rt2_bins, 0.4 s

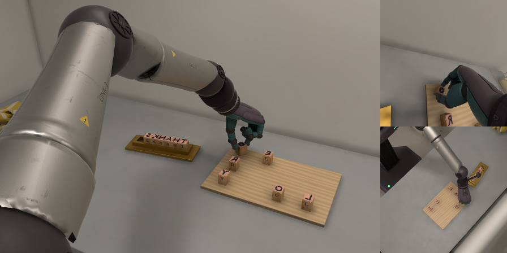R 785 53 42, 0 0 -100, 81 -59 0, 10, tips 15 28 125, 15 63 126, 6 43 74, -10 41 66, -21 39 60. Base. Camera -42 -206 589, 78 38 -50, 43 -90 -2

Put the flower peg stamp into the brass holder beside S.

0 128 128 128 128 128 128 255 128 132 126 128 124 126 128 128 126 128 128 125 128 128 126 128 128 128
